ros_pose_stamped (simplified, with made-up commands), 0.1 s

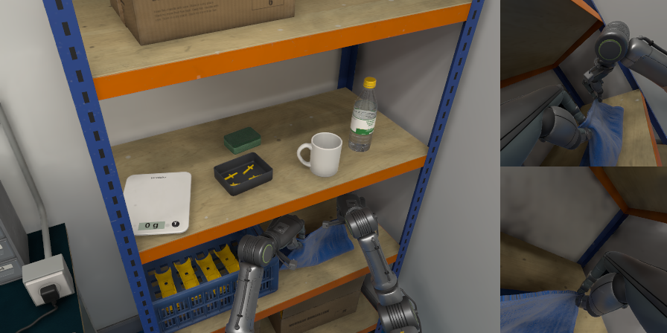R 807 -480 630, 31 -18 -93, 82 -44 36, 0, tips 17 45 148, 20 62 150, 7 54 75, -12 51 66, -26 50 60. L 747 -277 673, 18 -45 -88, -45 75 -48, 0, tips 17 -45 149, 20 -62 150, 7 -53 75, -12 -51 66, -26 -50 60. Camera -6 252 1682, 71 -34 -62, -45 -89 -2
right_pose: {position: {x: 0.8065, y: -0.4804, z: 0.6299}, orientation: {x: 0.843, y: 0.505, z: 0.087, w: 0.160}}
right_gripper: {position: 0.0000}
right_thumb: {thumb_x: 0.0167, thumb_y: 0.0446, thumb_z: 0.1484}
right_index: {index_x: 0.0204, index_y: 0.0617, index_z: 0.1497}
right_middle: {middle_x: 0.0074, middle_y: 0.0536, middle_z: 0.0746}
right_ring: {ring_x: -0.0118, ring_y: 0.0508, ring_z: 0.0664}
right_little: {little_x: -0.0263, little_y: 0.0497, little_z: 0.0603}
left_pose: {position: {x: 0.7467, y: -0.2774, z: 0.6727}, orientation: {x: -0.249, y: 0.936, z: -0.247, w: 0.030}}
left_gripper: {position: 0.0000}
left_thumb: {thumb_x: 0.0175, thumb_y: -0.0453, thumb_z: 0.1486}
left_index: {index_x: 0.0196, index_y: -0.0622, index_z: 0.1497}
left_middle: {middle_x: 0.0073, middle_y: -0.0535, middle_z: 0.0747}
left_ring: {ring_x: -0.0118, ring_y: -0.0512, ring_z: 0.0664}
left_little: {little_x: -0.0262, little_y: -0.0496, little_z: 0.0602}

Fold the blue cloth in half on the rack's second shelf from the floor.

right_pose: {position: {x: 0.8362, y: -0.4787, z: 0.6026}, orientation: {x: 0.855, y: 0.500, z: 0.072, w: 0.113}}
right_thumb: {thumb_x: 0.0191, thumb_y: 0.0583, thumb_z: 0.1438}
right_index: {index_x: 0.0221, index_y: 0.0490, index_z: 0.1451}
right_middle: {middle_x: 0.0074, middle_y: 0.0528, middle_z: 0.0749}
right_ring: {ring_x: -0.0120, ring_y: 0.0511, ring_z: 0.0662}
right_little: {little_x: -0.0256, little_y: 0.0493, little_z: 0.0608}
left_pose: {position: {x: 0.7730, y: -0.2837, z: 0.6720}, orientation: {x: -0.261, y: 0.923, z: -0.281, w: 0.029}}
left_thumb: {thumb_x: 0.0191, thumb_y: -0.0588, thumb_z: 0.1448}
left_index: {index_x: 0.0217, index_y: -0.0485, index_z: 0.1446}
left_middle: {middle_x: 0.0072, middle_y: -0.0532, middle_z: 0.0753}
left_ring: {ring_x: -0.0120, ring_y: -0.0515, ring_z: 0.0662}
left_little: {little_x: -0.0257, little_y: -0.0496, little_z: 0.0601}
